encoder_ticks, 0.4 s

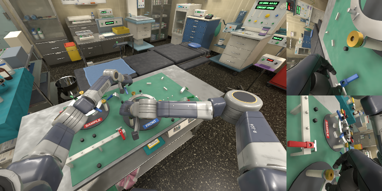R joints 13 84 -96 99 47 -54 13, 477 96 116, 47 -11 -88, 22 98 0, 24, tips 15 20 124, 15 74 125, 7 43 74, -10 40 66, -21 39 60. L joints 16 70 -55 38 58 -47 -56, 771 175 84, 42 29 -86, -56 83 0, 17, tips 15 -24 124, 15 -70 126, 7 -43 75, -10 -40 66, -21 -39 60. Torso joints 588. Base. Camera 118 5 605, 73 4 -68, 6 -100 0
2195,3008,952,3175,2580,1439,2200,24,15,20,124,15,74,125,7,43,74,-10,40,66,-21,39,60,2233,2839,1425,2479,2706,1513,1416,17,15,-24,124,15,-70,126,7,-43,75,-10,-40,66,-21,-39,60,588,0,0,2048

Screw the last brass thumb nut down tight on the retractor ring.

2213,3007,1043,3021,2988,1437,1956,24,15,20,124,15,74,125,7,43,74,-10,40,66,-21,39,60,2233,2839,1425,2479,2706,1513,1416,17,15,-25,125,14,-69,126,6,-43,75,-11,-40,66,-21,-39,60,588,0,0,2048
